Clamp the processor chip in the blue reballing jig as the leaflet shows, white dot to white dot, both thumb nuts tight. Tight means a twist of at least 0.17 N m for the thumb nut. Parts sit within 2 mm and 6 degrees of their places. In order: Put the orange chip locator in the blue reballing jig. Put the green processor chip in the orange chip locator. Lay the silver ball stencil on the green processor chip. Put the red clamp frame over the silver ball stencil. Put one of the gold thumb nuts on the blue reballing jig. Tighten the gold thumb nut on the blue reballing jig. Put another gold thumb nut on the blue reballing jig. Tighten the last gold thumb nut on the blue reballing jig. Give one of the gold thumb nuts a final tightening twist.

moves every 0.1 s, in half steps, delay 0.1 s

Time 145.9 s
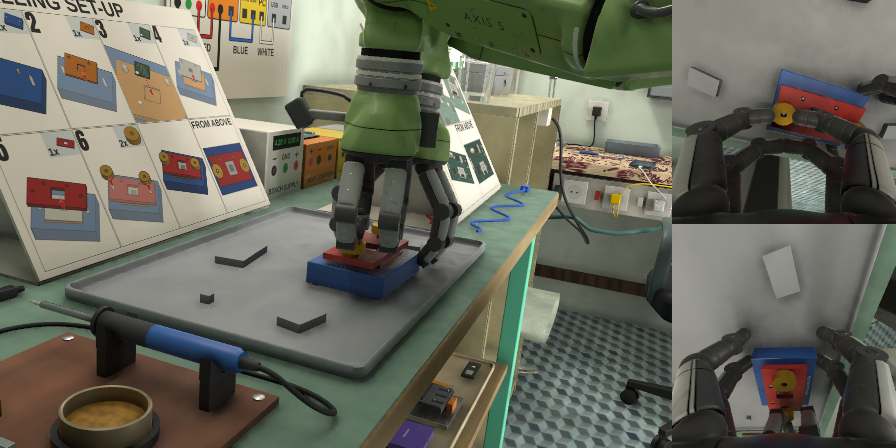C514 R519550429494599488591500458071t518456647i518544646m482544646r482455646e599488424 L512545404500600500521500598016t518515630i518483630m482495629r482505629e564487346

hold
hold
Rt500497500i500503500m500463492r500537492 Lt501489493i499518490m500515490r500485490
Rt500493500i500507500m500467494r500533494 Lt500496498i500507497m500506497r500494497
Rm500469495r500532495 Lt500501500i500500501m500500501r500500501
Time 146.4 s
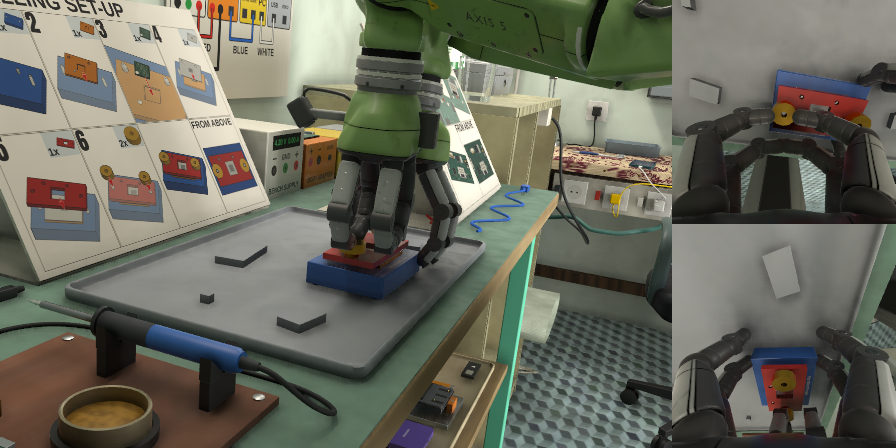C514 R519550429494599488591500458073t518456647i518544646m482544646r482455646e599488424 L512545404500600501529499596016t518515630i518483630m482495629r482505629e564487346

Rt500496500m500470495r500531495 Lt500501500i500499500m500499500r500501500
Rm500471496r500530496 Lt500502500i500498500m500499499r500501499
Rm500472496r500529496 Lt500503501i500497501m500498499r500502499
Rm500473497r500528497 Lt500506501i500493500m500493499r500507499
Rm500474497r500527497 Lt500510500i500490500m500485500r500515500
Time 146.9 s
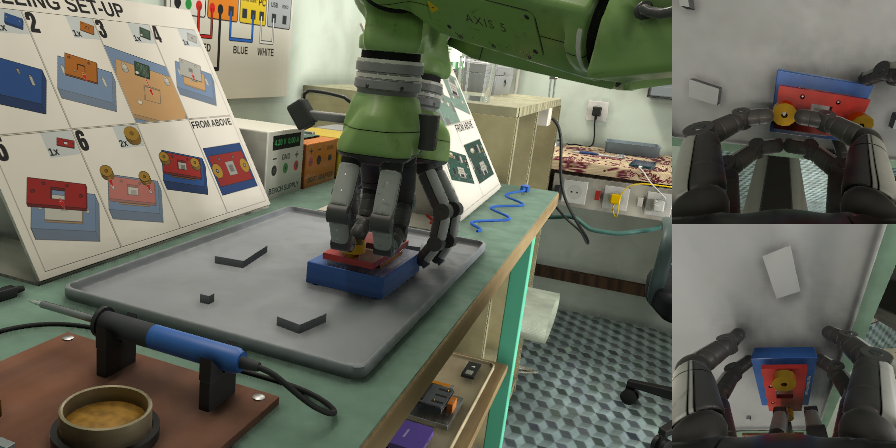C514 R519550429494599488591500458085t518449647i518550646m482545647r482455647e599488424 L512545403500600500530500595020t518518630i518482630m482493630r482508630e564487346

Rm500475497r500526497 Lt500506501i500493500m500487501r500513501
Rm500476498r500525497 Lt500501500i500498500m500491501r500509501
Rm500478498r500524498 Lt500497500i500502500m500496501
Rm500479498r500523498 Li500504500
Rm500480498r500522498
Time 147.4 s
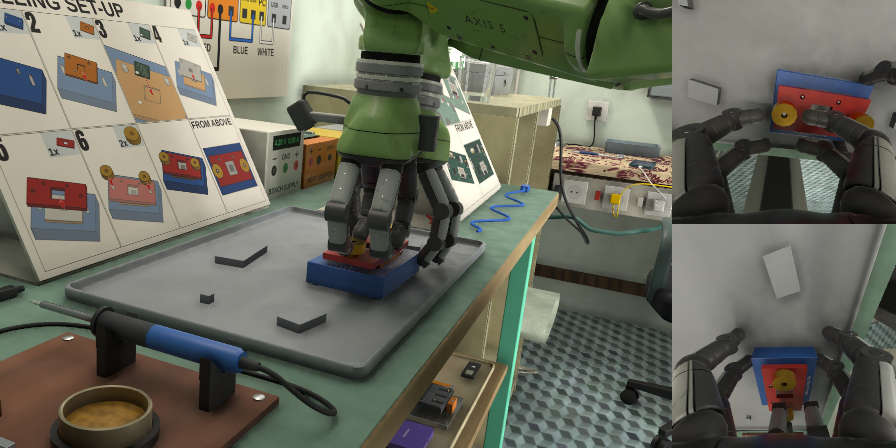C514 R519550429494599488591500458085t518449647i518550646m482545647r482455647e599488424 L512545403500600500530500595034t518524631i518474630m482478630r482522630e564487346

Rm500481498r500521498
Rm500482499r500520498
Rm500483499r500519499
Rm500484499r500518499
Rm500485499r500517499
Rm500486499r500516499
Rm500488499r500515499
Rm500489499r500513499
Rm500490499
Rm500491499r500511499
Rm500492500
Rm500493500r500509500
Rm500494500r500508500
Rm500495500r500507500
Rr500507500
Rm500497500r500506500
Rr500505500
Rm500498500r500504500
Rm500499500r500503500
Rm500500501r500502500
Rm500501500r500502500
Rm500501500r500501500
Rm500502500r500501500
Rm500503500r500499500
hold
R502496499r500499500 L502496499
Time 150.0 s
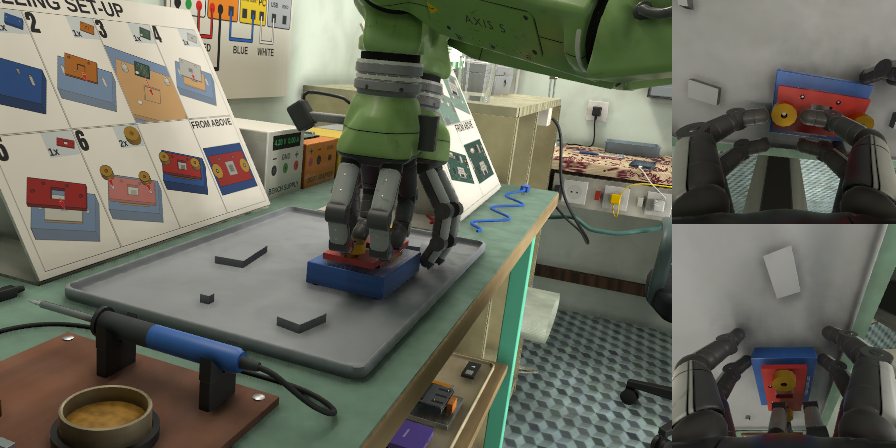C514 R519550429494599488591500459085t518449647i518550646m482549647r482452647e599488424 L512545403500600500530500595029t518523631i518477630m482477630r482523630e564487346

R502482499r500498500 L502488499
R502466499r500498500 L500478500
R500448500r500498500 L500468500
R500442500 L502464499e496496505
R500458500 L502474499e496498505
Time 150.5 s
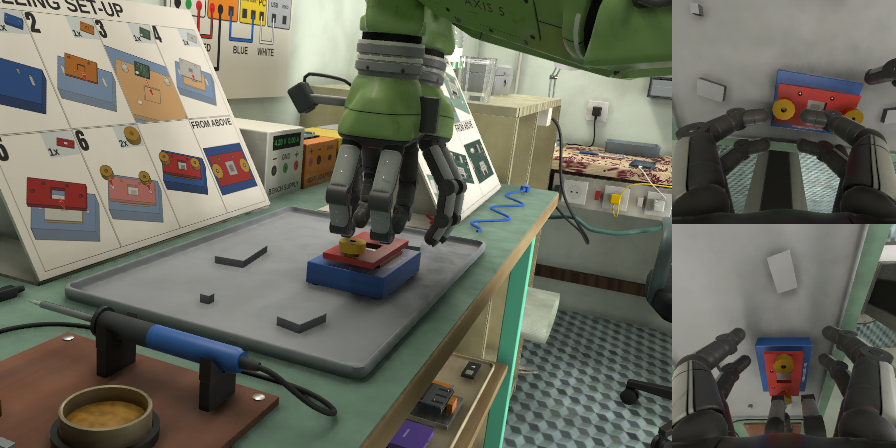C514 R519542429493599488591501459085t518449647i518551646m482550647r482450647e600487424 L512540404500600501530499595029t518523631i518477630m482477630r482523630e564486346

R502484499 Le497500504
L502498499
hold
Rt500503500i500497500m500498500r500502500 L502498499500498500500t500503500i500497500m500497500r500503500
Rt500509497i500491497m500493498r500508498 L499498498502484499500t500509500i500491500m500491500r500509500
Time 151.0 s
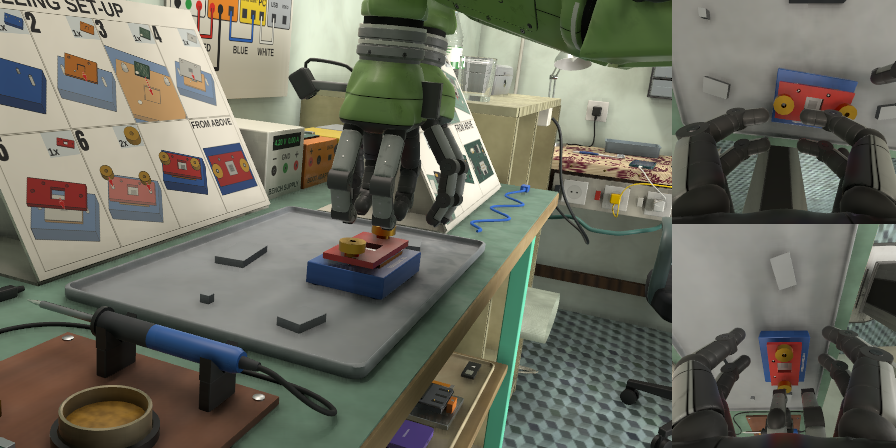C514 R519538429494599488591501459085t518449647i518551646m482550647r482449647e599486424 L512538404500600500530500595030t518523631i518477630m482477630r482523630e563486346

Rt500512492i500488492m500489493r500512493 L498498496502472499500t500512505i500486507m500486507r500514507
Rt500509492i500487487m500488489r500513489 L495500496504464498500t500513511i500483514m500483514r500517514
Rt500507491i500488487m500488486r500512486 L494500494504460498500t500515514i500486513m500486513r500514513
Rt500510491i500489492m500489490r500511491 L494500494503460496500t500516509i500484508m500483508r500516508
Rt500509493i500490497m500490495r500510495 L494498494503462496500t500513505i500487504m500487504r500513504
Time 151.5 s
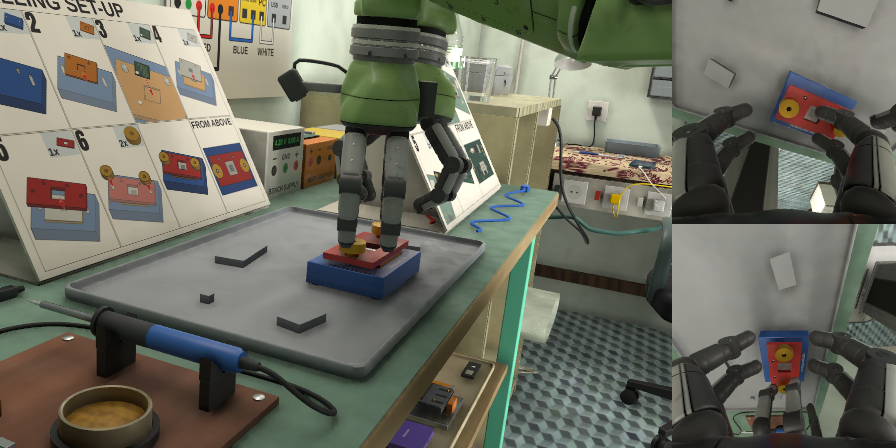C514 R519538429494599488591501459051t518465636i518531632m482532633r482468633e599486424 L511538403501600503502497600072t518544644i518456644m482456644r482544644e563487346

Ri500496499m500497498r500502498 L495498496504462498500t500508501m500492501
R502498499500496500500t500503499i500497500m500495500r500504500 L497498495504460498500m500497500
R503498496501480502500t500504500i500498500m500497500r500503500 L496498493503460496500t500502500
R503500494502460504500t500497502i500496499m500494499r500506499 L494498494503462496500
R503500489502436504500t500503498i500491497m500491497r500509497 L495500496503462496500
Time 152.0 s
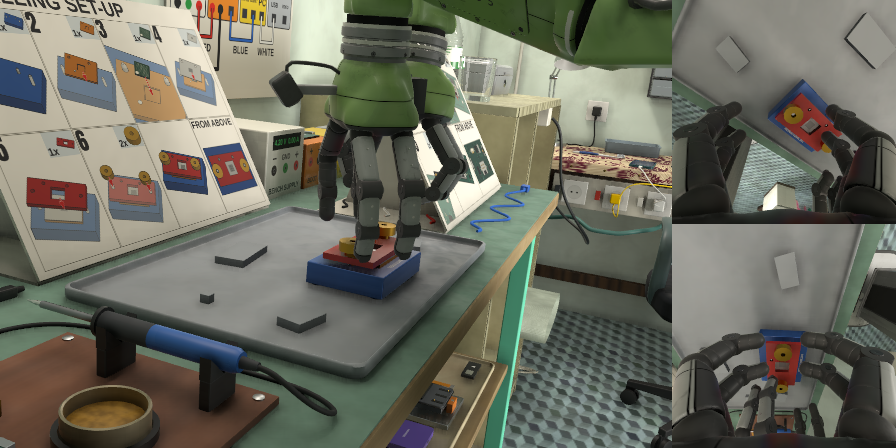C514 R520538429494599488595501468034t518474631i518524631m482524631r482476631e599486424 L510538402503600506467495594094t518555647i518445647m482445647r482555647e563488345

R502500487503420505500t500501499i500499500m500499500r500501500 L495500496500462496500
R504500486506410506500t500504499i500503501m500503501r500497501 L494498494500462496500
R504500486507408505500 L494498494502460495500
R503500485509406504500 L497498495502460495500
R505500484509406504500 L495498496503462496500
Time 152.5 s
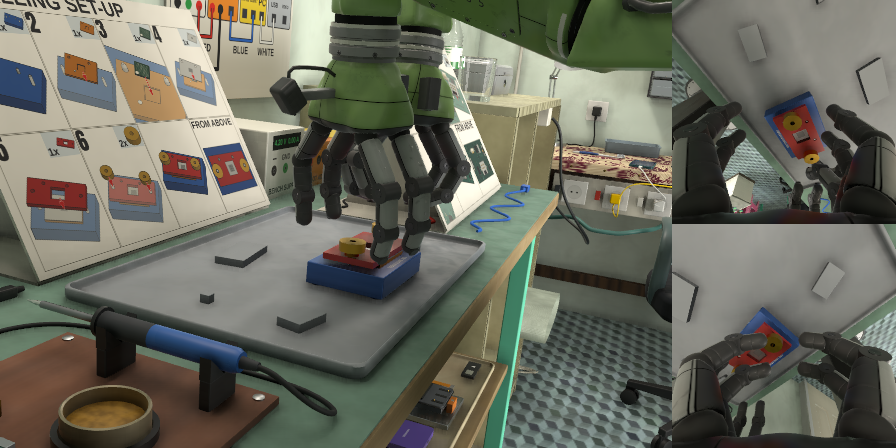C514 R520539426499599490591505542031t518476630i518523630m482523630r482477630e597483423 L508538401504600509436496576094t518555647i518445647m482445647r482555647e562489344

R506500486510408506500 L495498496503462496500
R504500486512414505500 L495500496502464495500
R503500489511430503500 L498500496500478496500
R502500492507450501500 L499500498501490497500
R502498495503472501500 L498502496501482497500
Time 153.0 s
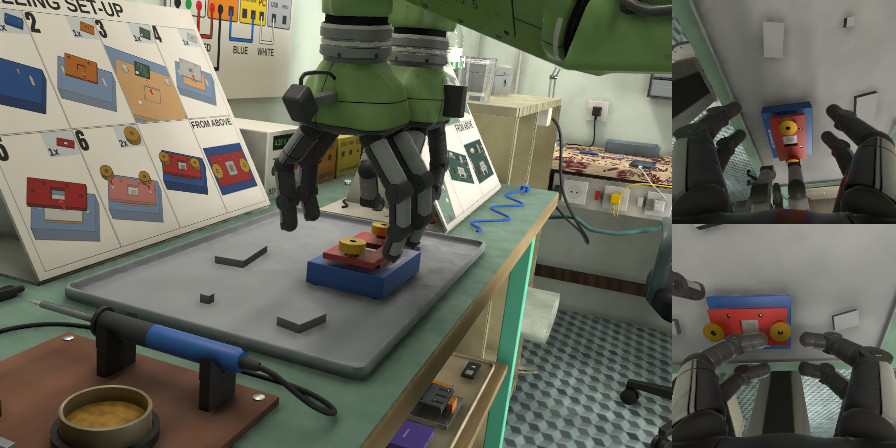C514 R521539422500600499538500592031t518477630i518524630m482523630r482477630e598481421 L507538400506599511417498556094t518555647i518445647m482445647r482555647e561489344

L495510496500470496500
L498532496501474497500
L501552497
L502550499500496500500
L502536499
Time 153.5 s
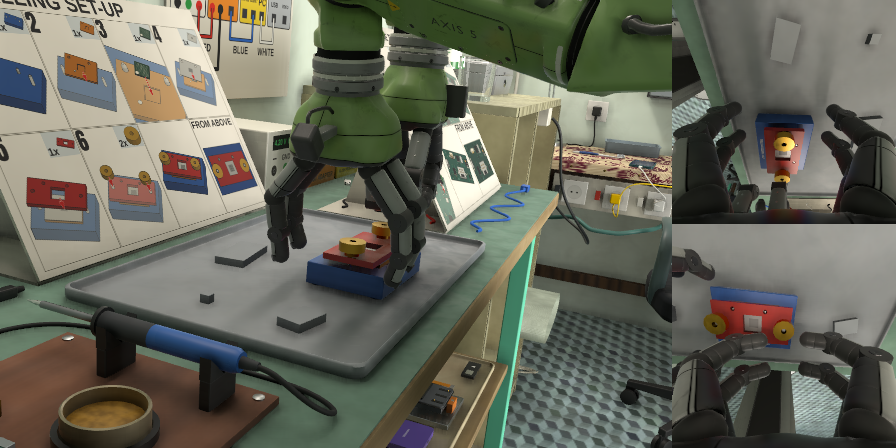C514 R521539422500600500531500595031t518477630i518524630m482523630r482477630e598481421 L506546399506599512409501541094t518555647i518445647m482445646r482555647e562491343

L502518499
L502506499
hold
hold
hold
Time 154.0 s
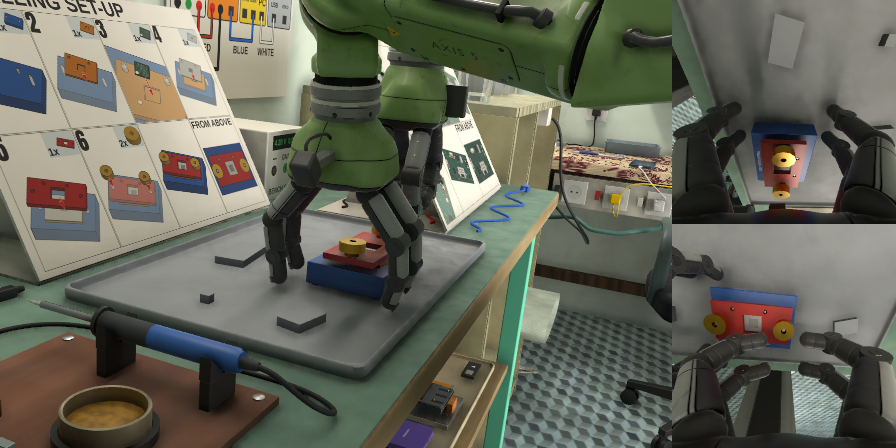C514 R521539422500600500531500595031t518477630i518524630m482523630r482477630e598481421 L506550399506599512409500541094t518555647i518445647m482445646r482555647e562491343

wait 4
R504514498 Lt500497500i500502500m500503500r500499500
R504528498 Lt500491500i500507500m500508500r500493500
R504532498 Lt500490500i500511500m500505500r500489500
R502524499501500502500 Li500504500m500505500
R503514501 Lt500501500i500505500m500505500r500496500
